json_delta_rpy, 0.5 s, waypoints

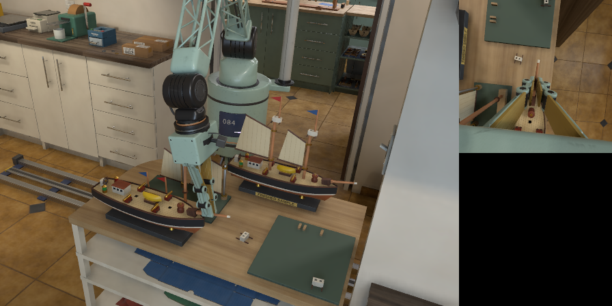R 905 44 940, 6 20 -98, 96 -28 0, 7. Base. Camera 1814 217 1635, -87 -12 -49, -16 99 4

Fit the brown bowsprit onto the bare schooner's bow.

{"arm": {"position": {"x": -3.6, "y": -12.3, "z": -2.7}, "rotation": {"roll": -0.1, "pitch": 0.1, "yaw": 0.0}, "grip": 0.00}}
